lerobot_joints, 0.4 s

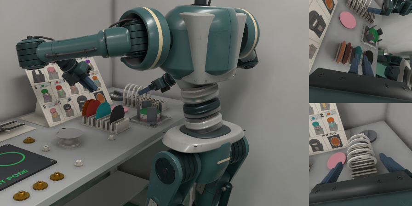R joints 43 58 -73 108 8 -33 -116, 542 -209 89, 80 29 -53, 35 -94 1, 110. L joints 74 51 -85 91 -59 65 -33, 464 139 161, -13 -67 -73, -85 -31 43, 12. Torso joints 485. Base. Camera -782 848 533, 74 -61 -29, -63 -77 4
{"right_j1.pos": 43.5, "right_j2.pos": 57.8, "right_j3.pos": -72.9, "right_j4.pos": 108.0, "right_j5.pos": 7.8, "right_j6.pos": -32.7, "right_j7.pos": -116.1, "right_grip.pos": 100, "left_j1.pos": 74.1, "left_j2.pos": 50.9, "left_j3.pos": -85.0, "left_j4.pos": 91.4, "left_j5.pos": -59.3, "left_j6.pos": 64.9, "left_j7.pos": -32.7, "left_grip.pos": 11, "t1.pos": 485.1, "forward.pos": 0.0, "left.pos": 0.0, "turn_left.pos": 0.0}

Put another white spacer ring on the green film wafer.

{"right_j1.pos": 28.0, "right_j2.pos": 52.9, "right_j3.pos": -62.3, "right_j4.pos": 101.5, "right_j5.pos": -16.9, "right_j6.pos": -24.6, "right_j7.pos": -103.2, "right_grip.pos": 100, "left_j1.pos": 73.9, "left_j2.pos": 58.2, "left_j3.pos": -88.1, "left_j4.pos": 102.1, "left_j5.pos": -73.8, "left_j6.pos": 52.7, "left_j7.pos": -33.7, "left_grip.pos": 11, "t1.pos": 485.7, "forward.pos": -0.1, "left.pos": 0.0, "turn_left.pos": 0.0}
